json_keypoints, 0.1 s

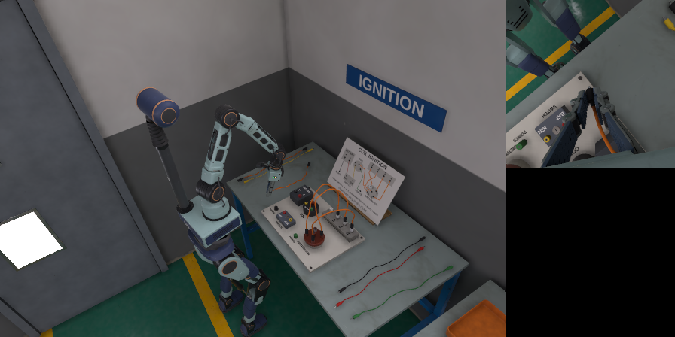R 351 -10 139, -22 16 -96, 54 84 2, 14. Base. Camera -427 -1193 1518, 39 66 -65, 79 -60 -14
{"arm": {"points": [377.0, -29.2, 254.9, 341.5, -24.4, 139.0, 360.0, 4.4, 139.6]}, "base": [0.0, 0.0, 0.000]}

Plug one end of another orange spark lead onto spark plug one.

{"arm": {"points": [372.1, -75.2, 274.9, 358.6, -75.5, 155.2, 371.2, -60.0, 155.5]}, "base": [-0.1, 0.0, 0.000]}
